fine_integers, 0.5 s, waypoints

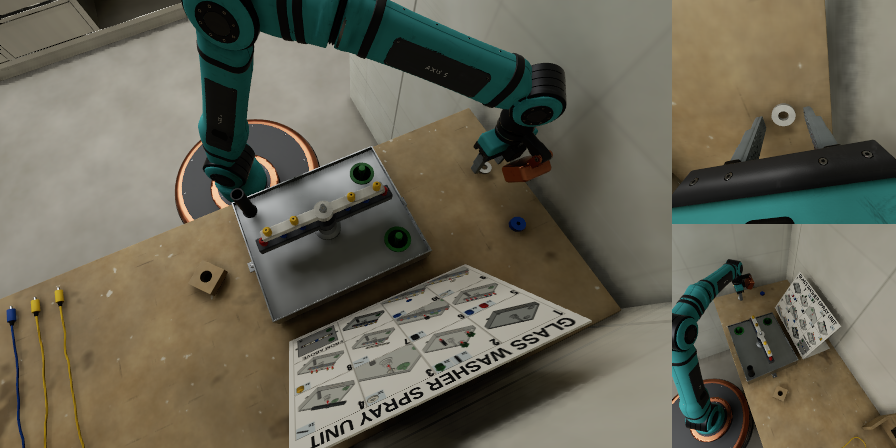R 427 659 24, 0 0 -100, -11 99 0, 54. Camera 725 220 712, -36 6 -93, 29 95 -6
42672,65897,2406,1710,-31345,-15,5388

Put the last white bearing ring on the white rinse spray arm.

42692,65839,1236,1713,-31341,-30,1388
